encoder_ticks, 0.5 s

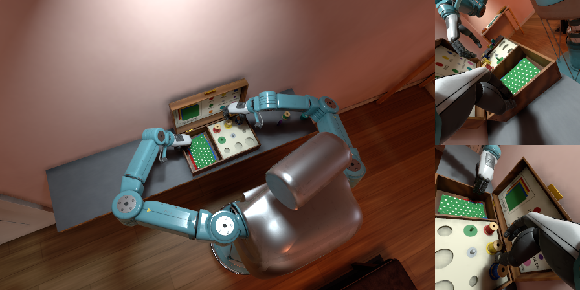R joints 83 28 -68 110 61 -76 30, 501 -19 142, 1 0 -100, 69 73 0, 41, tips 15 19 124, 21 75 125, 4 75 125. L joints 94 60 -95 98 118 -59 -62, 476 234 66, 0 0 -100, -2 100 0, 0, tips 15 -37 124, 19 -52 125, 4 -53 125. Torso joints 251. Base. Camera 69 347 1136, 32 -23 -92, -40 -91 9
2989,2366,1277,3297,2741,1186,2389,41,15,19,124,21,75,125,4,75,125,3119,2733,970,3167,3391,1375,1344,0,15,-37,124,19,-52,125,4,-53,125,251,0,0,2048

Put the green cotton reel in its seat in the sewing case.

2974,2430,1294,3346,2761,1190,2374,45,15,17,124,21,77,125,4,77,125,3120,2733,970,3168,3390,1375,1345,0,17,-61,114,20,-33,116,5,-47,122,251,0,0,2048
